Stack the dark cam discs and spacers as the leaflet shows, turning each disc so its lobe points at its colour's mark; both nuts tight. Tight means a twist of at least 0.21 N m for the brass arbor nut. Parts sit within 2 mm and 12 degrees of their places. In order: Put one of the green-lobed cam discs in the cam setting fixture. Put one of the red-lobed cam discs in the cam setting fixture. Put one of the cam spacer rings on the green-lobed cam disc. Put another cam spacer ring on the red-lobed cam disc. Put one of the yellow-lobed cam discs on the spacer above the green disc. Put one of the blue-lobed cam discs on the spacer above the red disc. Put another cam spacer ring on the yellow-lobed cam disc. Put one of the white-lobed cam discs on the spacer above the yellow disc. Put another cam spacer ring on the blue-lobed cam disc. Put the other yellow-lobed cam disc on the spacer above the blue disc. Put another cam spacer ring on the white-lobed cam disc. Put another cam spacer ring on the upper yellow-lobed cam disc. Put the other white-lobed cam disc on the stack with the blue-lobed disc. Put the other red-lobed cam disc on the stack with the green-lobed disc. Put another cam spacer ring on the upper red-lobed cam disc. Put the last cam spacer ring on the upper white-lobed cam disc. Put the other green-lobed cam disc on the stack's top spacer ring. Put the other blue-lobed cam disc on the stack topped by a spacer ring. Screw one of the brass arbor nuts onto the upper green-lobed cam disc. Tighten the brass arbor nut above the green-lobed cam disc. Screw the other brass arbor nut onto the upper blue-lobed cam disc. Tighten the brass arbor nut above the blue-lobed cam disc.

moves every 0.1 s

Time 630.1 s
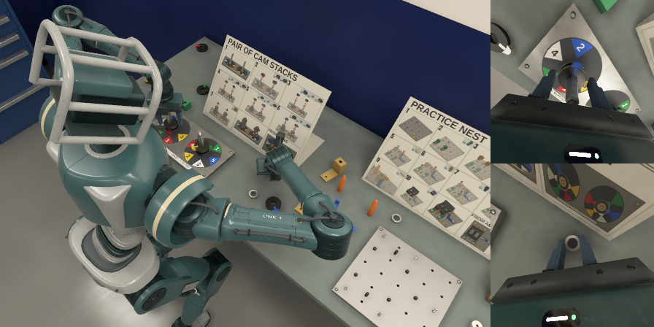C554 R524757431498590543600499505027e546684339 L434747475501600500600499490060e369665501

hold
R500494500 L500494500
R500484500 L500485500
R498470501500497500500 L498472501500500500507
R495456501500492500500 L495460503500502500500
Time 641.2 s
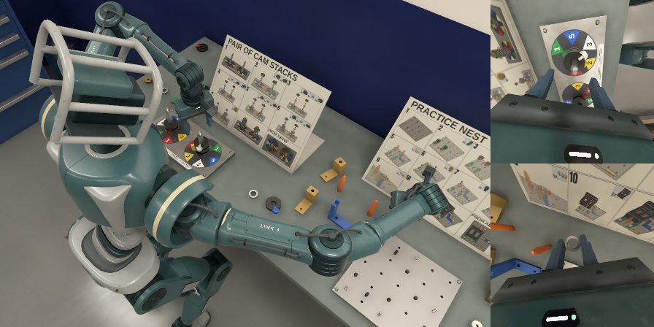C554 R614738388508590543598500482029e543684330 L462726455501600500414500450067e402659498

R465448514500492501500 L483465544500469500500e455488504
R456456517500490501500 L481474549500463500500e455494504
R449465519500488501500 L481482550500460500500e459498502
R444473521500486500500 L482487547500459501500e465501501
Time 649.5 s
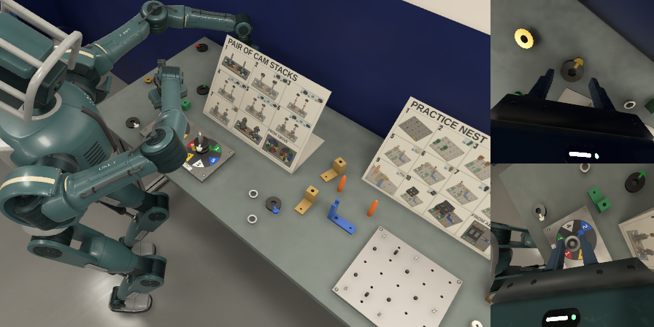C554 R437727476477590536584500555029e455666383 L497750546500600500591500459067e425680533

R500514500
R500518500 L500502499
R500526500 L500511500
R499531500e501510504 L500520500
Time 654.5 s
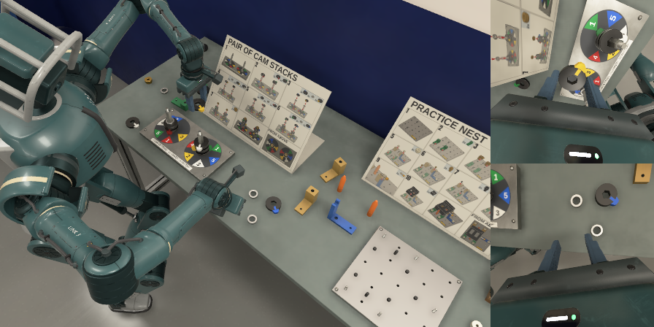C554 R493740389521590538589499455047e441664311 L462724475500600500439500421049e416662535

L507507497
L502502499
hold
hold
B498501505
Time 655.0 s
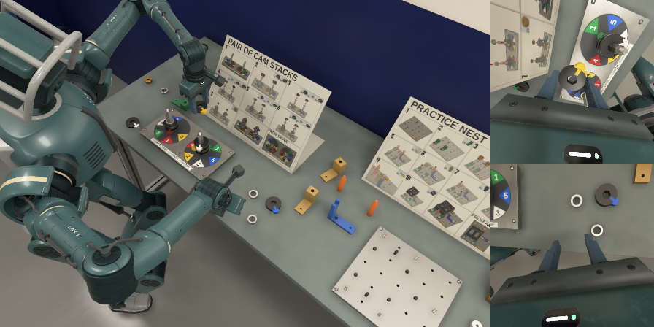C554 R493740389520590538589499455047e441664311 L463725474500600499439500420049e418663534

B492503518
B483505536
L499499501 B475507552
B471508561
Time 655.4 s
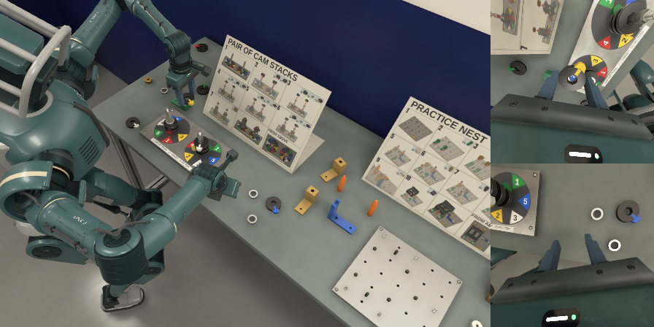C554 R487740405516590540594499465047e444664319 L448725486500600499449500414049e400663539

B471508562
B475507555
B481506541
B490504523
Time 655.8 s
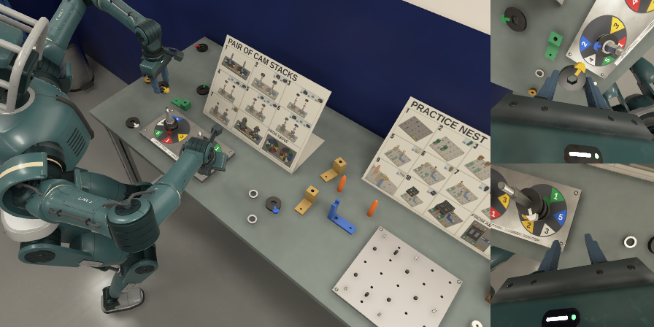C554 R477739425510590542598499479047e447664335 L426725499501600499462500408049e369663545

hold
hold
hold
hold
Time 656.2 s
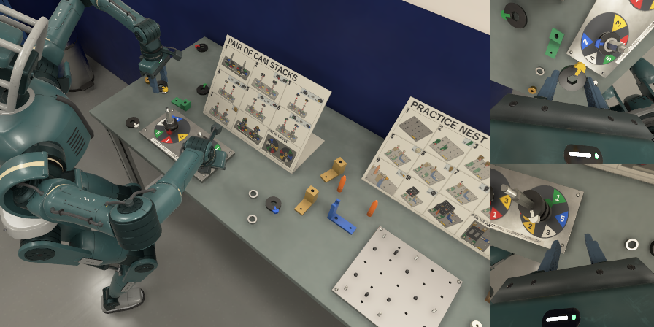C554 R477740425510590542598499479047e448664336 L426725499500600499462500407049e367663545

hold
hold
R502501499 L501499498
R510503495 L503494491
R521506489 L507489480
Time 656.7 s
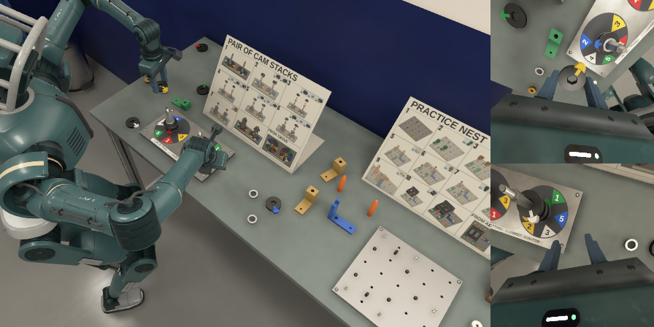C554 R479740424510590542598499480047e448665336 L427725498500600499462499407049e368662545

R536511481 L511484467
R547515476 L514484458
R552516473 L514491458e532485475
R550514474 L512501465e527490478
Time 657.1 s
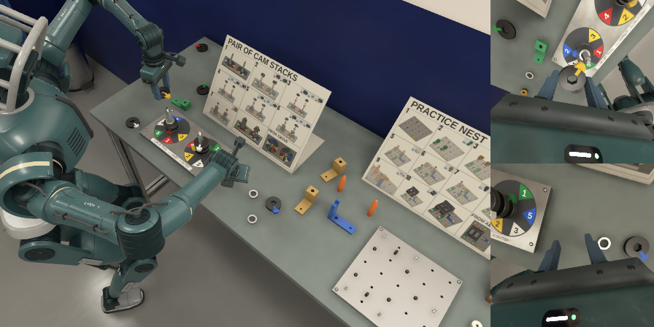C554 R496746415509590542598499480047e449673334 L432719483500600500462500407049e380656536

R539510480 L508510477
R526505487 L505513486
R513502494500500500500 L502509493
hold
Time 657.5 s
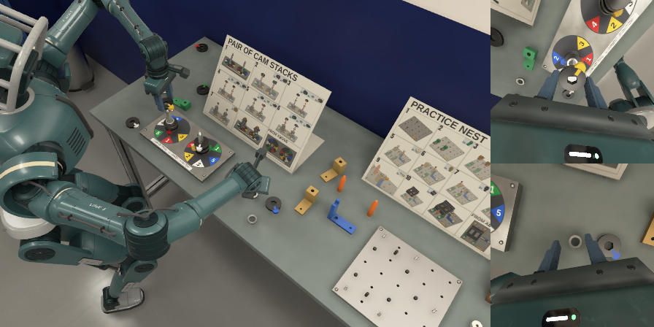C554 R508748408509590542598500480047e451678336 L435723476500600499462500407049e386656532

hold
L500500501
hold
hold
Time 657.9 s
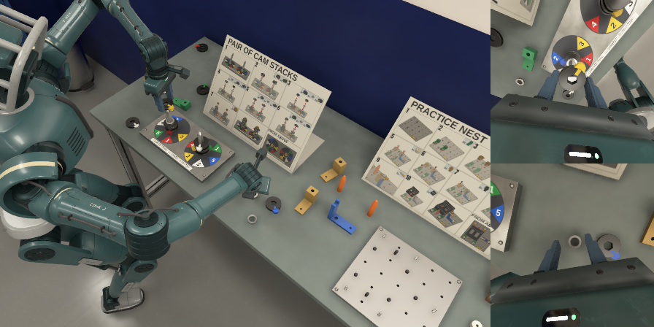C554 R508748408509590542598500480047e451678336 L434724476500600499462499407049e386657532

hold
L500508500501501500500
L500517500
L500518500
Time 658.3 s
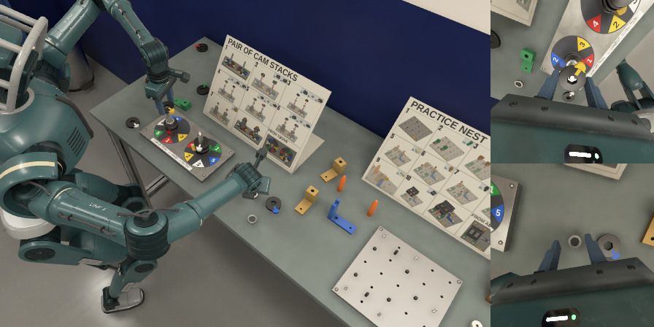C554 R508748408509590542598500480047e451678336 L434728476500600500461500408049e387658532

L500513500
L500511500
R501501500 L500514500
R502510500 L500521500e504506500
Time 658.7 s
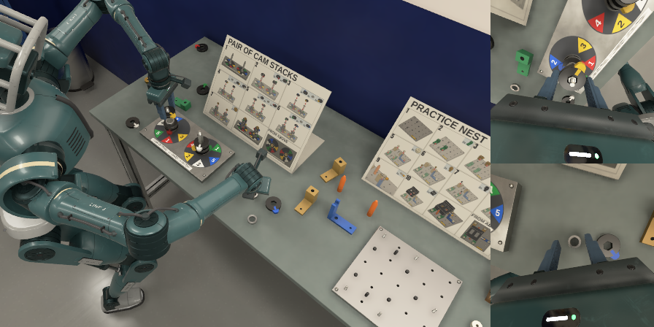C554 R508749408509590542598499480047e451678336 L434734476500600500461500408049e389661532

R502519501 L500527500e506509499
R501520500 L500523500e505508500
R501515500500500499471 L500514501
R500507500 L500505500
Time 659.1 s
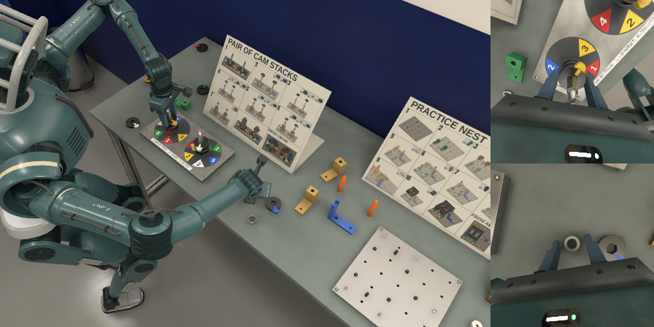C554 R509756408510590542598499480041e452681337 L434742476500600500461500408049e391664532

hold
hold
hold
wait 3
L500501500500500500511
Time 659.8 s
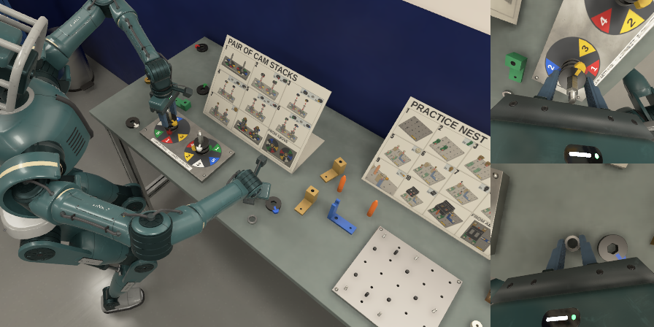C554 R509756408510590542598499480027e452681337 L434742476500600500461500408049e391664532

hold
hold
hold
R500495500 L500494500
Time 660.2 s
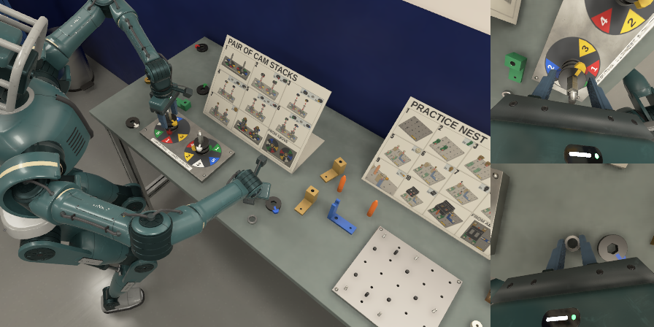C554 R509756408510590542598499480027e452681337 L434742476500600500461500408060e391664532

R500485500 L500484501500499500500
R499470501 L499471502500495501487
R496455504 L499461505501490502500
R491449509e494474497 L497460511501484504500e487481500
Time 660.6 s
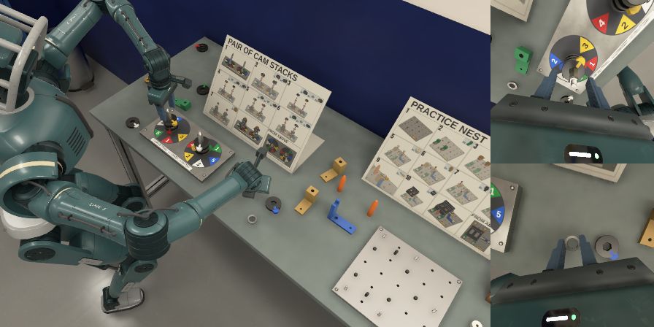C554 R508745409510590542598499480027e451676336 L434732477499600501468500405051e388660532

R485451514500499501500e494475499 L495466517501479505500
R476458522500494501500e496479503 L493478524501475506500
R469465529500487500500e499484507 L492489531501471508500
R463475535500479500500e503489514 L491500535500468509500
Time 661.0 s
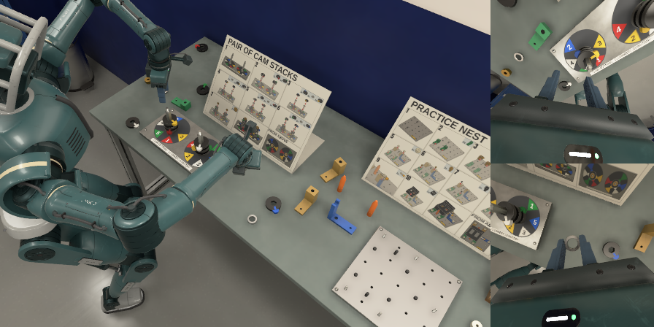C554 R499726418506590543599499488027e449667337 L431722486490599500503500400047e381655535

R458483540500471500500e507494521 L491508536499465509500
R455490542500467500500e509499525 L491514535497463509500
R454495542500466501500e510501530 L491516533496463509500
R456498540500470501500e510501534 L491519532495463508500
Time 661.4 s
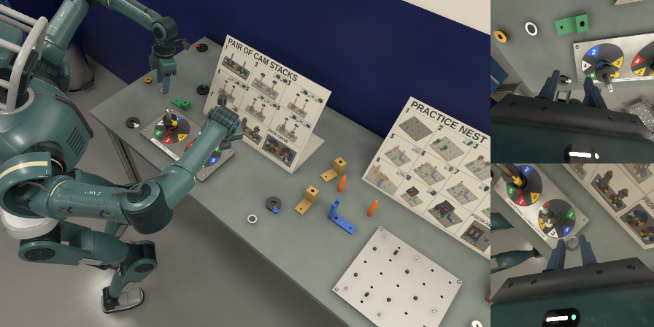C554 R481721435487590541595499532027e452666347 L428726501480597487553500415047e373660542

R460500538501477501500e507500531 L491521532494463507500
R467501531501486500500 L491524533493463506500e470526519
R476501522500493500500 L491527536492464505500e468531518
R486500513500497500500 L491530536493468504500
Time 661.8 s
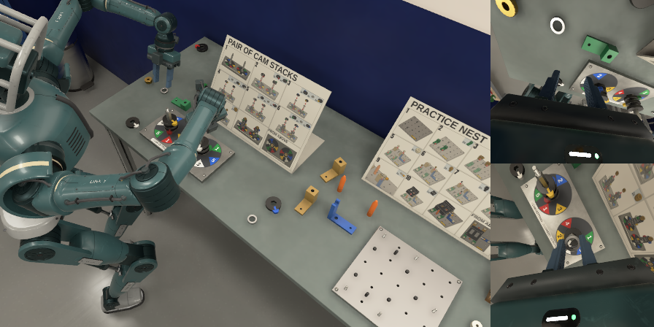C554 R467721448477590537584499554027e454665358 L424736515483593467589500454047e361670549

L491531535494474503500
L492527529496483501500
L494521521498492500500e488515504
L497513512500497500500e495510502
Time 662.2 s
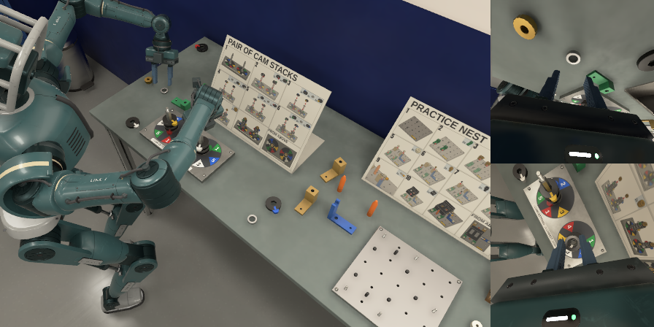C554 R465721450477590537584499554027e454665359 L420747527491590457598500479047e353678552

L499506505e498506501
hold
hold
hold
hold
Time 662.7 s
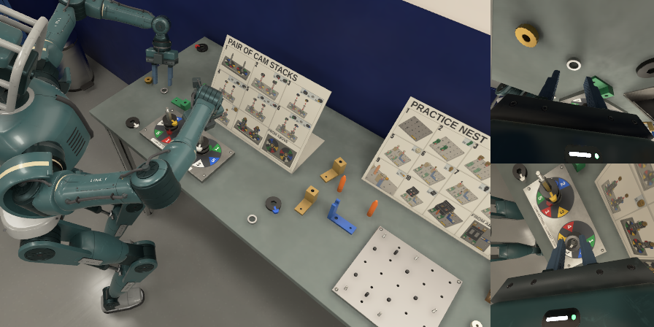C554 R465721450477590537584499554027e454665359 L420749528491590457598500480047e352680552

hold
R499509500
R499517500
R499518500
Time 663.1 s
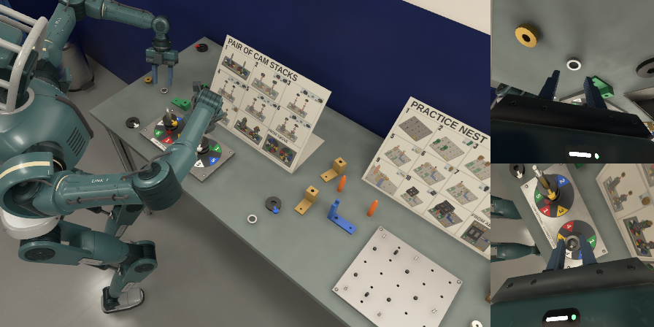C554 R465726450477590537584499554027e455666359 L420749528491590458598500480047e352680552

R500513500
R500511500
R500512500 L500501500
R500517500 L500510499
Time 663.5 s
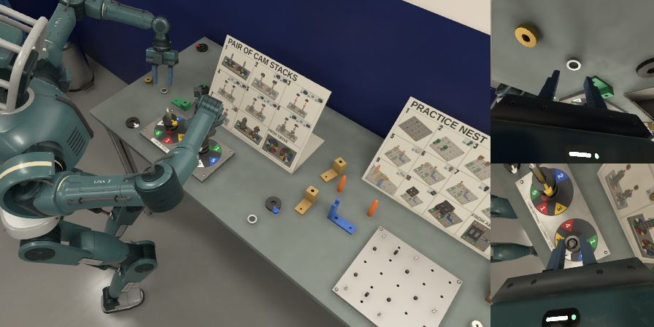C554 R465731450477590537584499554027e455669359 L420749528491590458598500480047e352680552

R499522500 L499520498
R500519500 L499521499
R500512500 L500515500499500500471
L500507500
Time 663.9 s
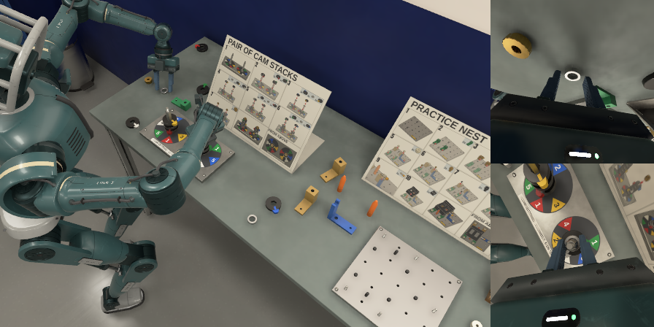C554 R465738450477590537584499554027e456672360 L420757528491590457598500480039e354682552

R500502500
hold
hold
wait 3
R500500500500500500515
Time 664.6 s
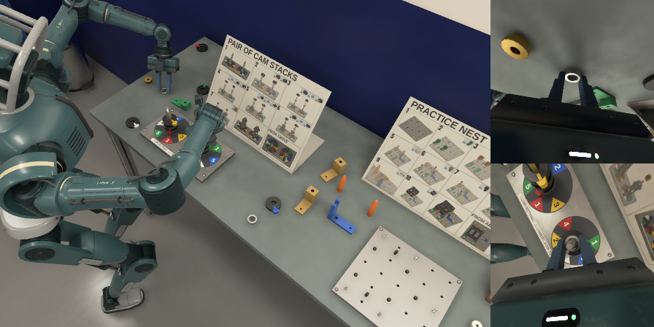C554 R465738450477590537584499554027e456673360 L420757528491590457598500480027e354682552

hold
hold
hold
R500495500 L500495500
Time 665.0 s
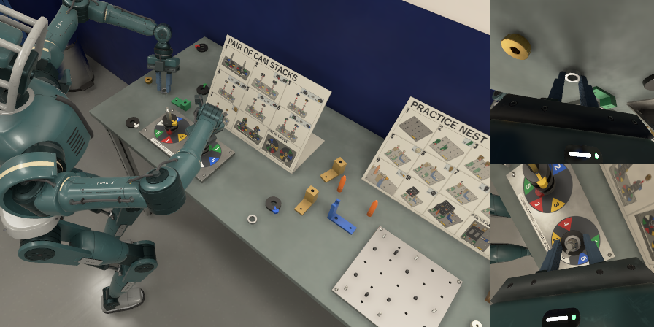C554 R465738450477590537584499554042e456673360 L420757528491590457598500480027e354682552

R500486500 L500485500
R500474500500500500525 L500470499
R500465500 L500455497
R500464500e495481499 L502447492e495483499
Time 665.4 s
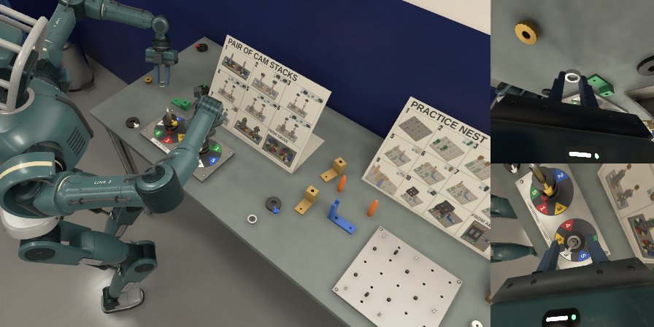C554 R465728450477590537584499554055e455669359 L420745527492590457598500480027e351680552

R500472500 L504445485500501500500
R500483500 L506451476500505500500
L508460468500509501500
L511472460500513501500
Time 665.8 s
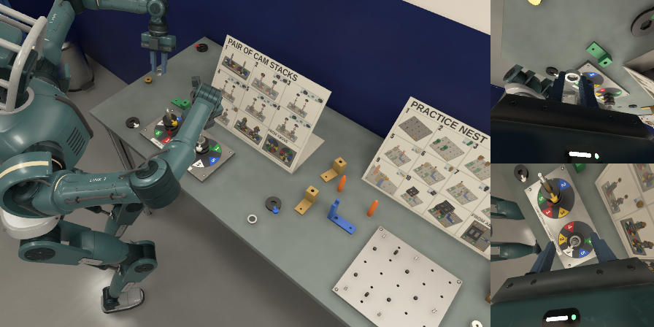C554 R465720450477590537584499554067e454664359 L422725518489590458597500474027e354673551

R500500500 L513482451500518500500e536482488
L515491444500521500500e544483483
R500500500 L516498441500523500500e549487479
L515504442499520500500e547492477
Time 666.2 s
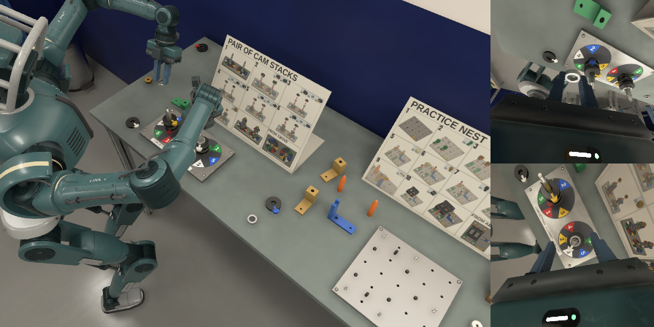C554 R465720450477590537584499554067e454664359 L428720496477590463585501448027e372666544

L514507446499516500500e543496476
L512506456499510500500e534497478
L508504469499505500500
L505502482
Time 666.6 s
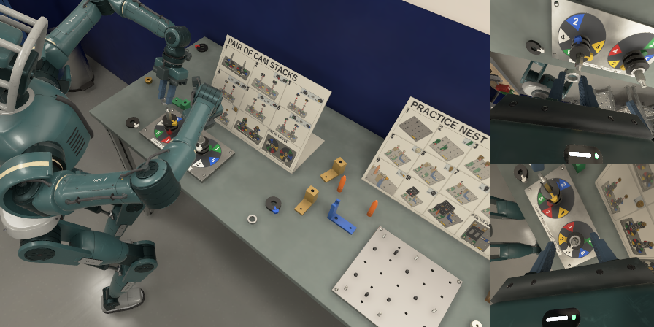C554 R465720450477590537584499554067e454664359 L433722477471590467575500434027e387664535

L502500492500500499500
hold
hold
hold
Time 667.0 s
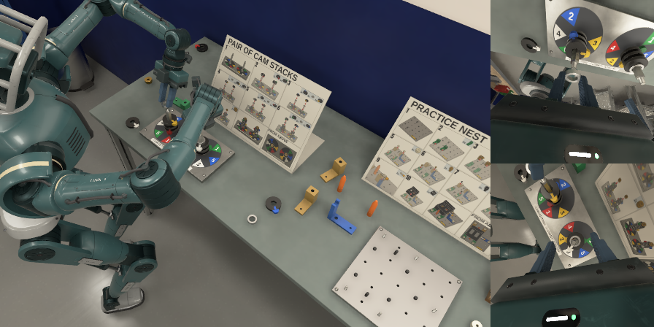C554 R465720450477590537584499554067e454664359 L434722475471590467575500434027e388664535

hold
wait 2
L500509501
L500517501
L500518500500500501500
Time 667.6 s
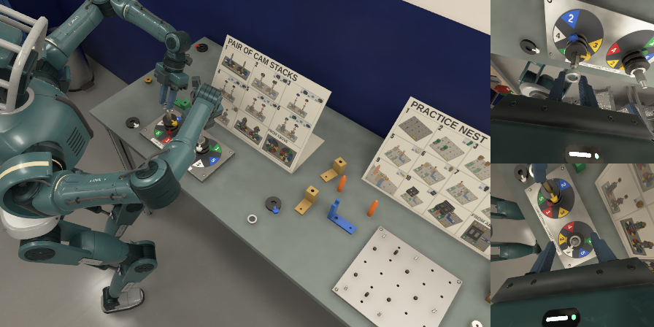C554 R465720450477590537584499554067e454664359 L434726475471590467575500434027e388666535

L501513500
L500511500
L500511500
L500517500
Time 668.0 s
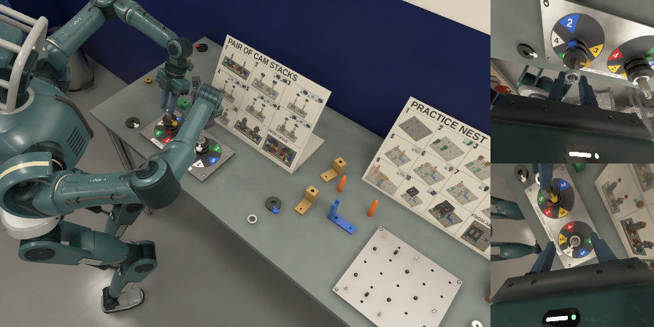C554 R465720450477590537584499554067e454664359 L434731475471590467575500434027e389668535

L500522500
L500519500
L500512500e502502499
L500505500
